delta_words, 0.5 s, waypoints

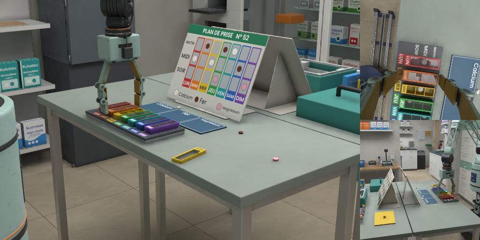R -205 497 1757, 0 100 0, 79 0 61, 122. Base. Camera 546, 0 30 95, 100 1 0

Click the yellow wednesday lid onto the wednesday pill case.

R right 39 up 22 near 64 ccw 2 open 3 B500500500
